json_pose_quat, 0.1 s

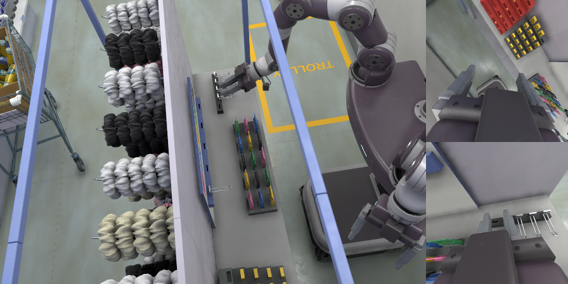R 533 -325 103, 86 1 -50, 1 -100 -1, 29. L 272 396 391, 28 27 -92, 71 -71 1, 94. Base. Camera 551 585 1246, 4 -51 -86, -99 12 -12
{"right": {"position": [0.533, -0.325, 0.103], "rotation": [0.006, -0.867, -0.003, -0.499], "gripper": 0.029}, "left": {"position": [0.272, 0.396, 0.391], "rotation": [0.074, -0.905, -0.376, -0.185], "gripper": 0.094}, "base": [0.000, 0.000, 0.000]}

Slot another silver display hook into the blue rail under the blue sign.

{"right": {"position": [0.534, -0.344, 0.082], "rotation": [0.003, -0.866, -0.002, -0.500]}}
